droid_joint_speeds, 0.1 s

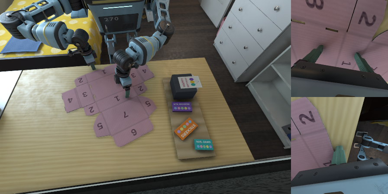R joints 123 54 -98 130 84 -83 -29, 402 -214 12, 0 0 -100, -96 -27 -1, 0. L joints 112 0 -77 60 75 -87 -15, 603 -49 16, 4 -14 -99, 96 28 0, 100. Torso joints 291. Base. Camera 1057 -25 653, -50 12 -86, 21 98 2

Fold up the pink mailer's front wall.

[0.16, -0.11, -0.09, -0.16, 0.12, 0.04, -0.06, 1.00, 0.00, 0.00, 0.00, 0.00, 0.00, 0.00, 0.00, 0.09, -0.003, 0.000, 0.000, 0.00]
